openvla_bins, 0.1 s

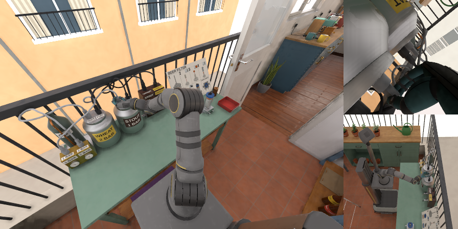R -308 -93 727, -61 -58 54, -79 44 -42, 10, tips 16 26 104, 18 49 105, 7 47 105. Base. Camera 1490, 0 -68 -73

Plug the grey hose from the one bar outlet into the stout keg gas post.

128 130 130 128 128 128 0 127 123 133 128 131 131 128 130 130 128 128 128
